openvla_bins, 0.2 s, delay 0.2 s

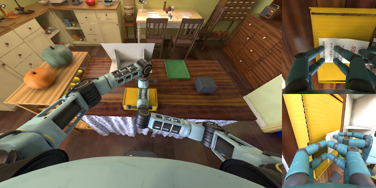R 12 38 634, 2 -33 94, 1 -94 -33, 0, tips 19 -11 126, 19 2 124, -19 4 125, -19 -9 127. L 15 -20 684, 0 57 82, -3 82 -57, 21, tips 19 19 131, 19 -18 131, -19 -18 131, -19 19 131. Base. Head 3 55. Camera 1540, 0 -57 -82

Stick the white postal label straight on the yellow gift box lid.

128 128 128 128 128 128 83 128 126 128 128 131 128 128 131 128 128 124 129 128 128 128 128 128 128 57 128 128 128 128 128 128 128 128 128 128 128 128 128 128 128 128 128
